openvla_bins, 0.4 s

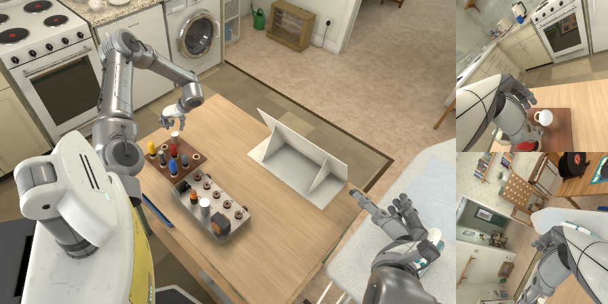R 298 89 598, -17 -68 71, 89 21 41, 104, tips 9 -10 133, 25 112 135, 7 113 135, -11 113 131. L -239 -115 1374, -1 64 76, 98 15 -11, 44, tips 14 -20 134, 26 -81 135, 6 -81 135, -11 -43 71. Camera 1116, 1 -64 -76

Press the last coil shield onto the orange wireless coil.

128 128 128 128 128 128 255 128 128 128 128 128 128 128 128 128 128 128 128 127 133 141 127 128 128 110 128 128 128 128 128 128 128 128 128 128 128 128
